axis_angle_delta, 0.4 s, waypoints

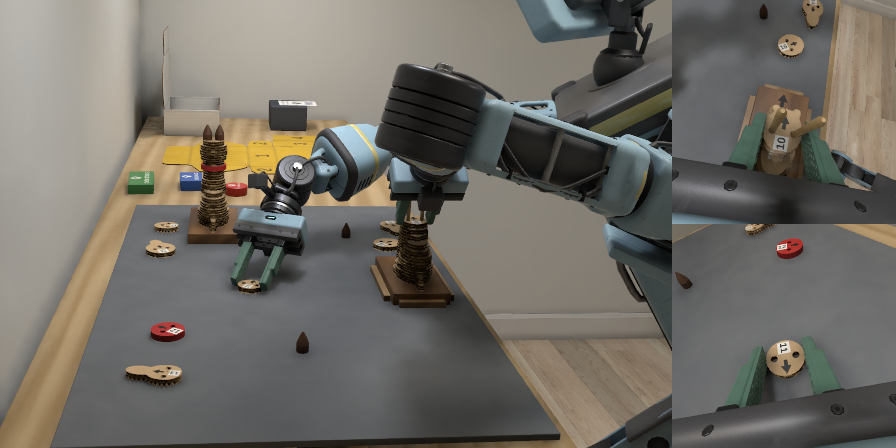R 653 73 26, 9 82 -56, 99 -11 0, 38. L 414 -25 126, 21 -60 -77, -94 -34 1, 37. Base. Camera 272 1290 515, 19 -94 -30, -98 -21 4

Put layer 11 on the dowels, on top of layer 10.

right position: 0.0 0.0 0.1; rotation: -0.48 0.81 -0.34 0.1; gripper: 2.8
left position: 0.1 0.0 0.0; rotation: 0.93 0.37 0.06 0.4; gripper: 5.6
base: 0.0 0.0 0.0
